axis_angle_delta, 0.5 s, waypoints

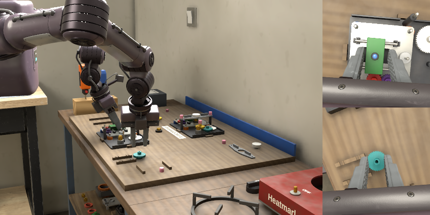R 433 -138 72, 3 34 -94, 100 -9 0, 24. L 397 121 59, 42 7 -91, 17 -99 0, 37. Base. Camera 222 -1383 487, 21 95 -24, 98 -22 -1

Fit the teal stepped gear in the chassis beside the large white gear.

right position: 0.0 0.0 -2.5; rotation: 0.88 -0.48 0.00 0.6; gripper: 0.0
left position: 0.0 0.0 0.0; rotation: -0.66 -0.59 -0.47 0.1; gripper: 3.4
base: 0.0 0.0 0.0
